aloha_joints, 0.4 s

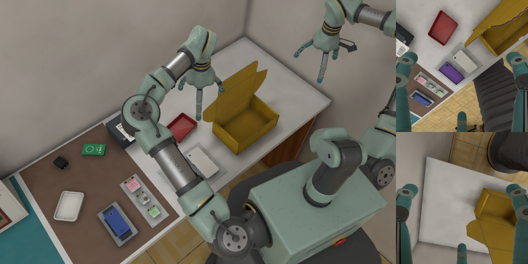R joints -35 133 31 89 -84 95 82, 487 -402 307, -1 0 -100, 0 100 0, 142, tips 0 -82 147, 71 41 147, -71 41 147. L joints 113 18 -94 83 -109 118 -64, 519 61 315, -1 0 -100, 0 -100 0, 142, tips 0 82 147, 71 -41 147, -71 -41 147. Torso joints 408. Base. Camera -139 390 1195, 50 -25 -83, -43 -90 0
[1.965, 0.319, -1.641, 1.452, -1.898, 2.054, -1.123, 1.00, 0.000, 0.082, 0.147, 0.071, -0.041, 0.147, -0.071, -0.041, 0.147, -0.613, 2.324, 0.542, 1.559, -1.466, 1.664, 1.426, 1.00, 0.000, -0.082, 0.147, 0.071, 0.041, 0.147, -0.071, 0.041, 0.147, 0.408, 0.000, 0.000, 0.000]

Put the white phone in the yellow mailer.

[1.967, 0.321, -1.640, 1.456, -1.897, 2.055, -1.121, 1.00, 0.000, 0.082, 0.147, 0.071, -0.041, 0.147, -0.071, -0.041, 0.147, -0.609, 2.322, 0.541, 1.562, -1.466, 1.666, 1.427, 1.00, 0.000, -0.082, 0.147, 0.071, 0.041, 0.147, -0.071, 0.041, 0.147, 0.408, 0.000, 0.000, 0.000]
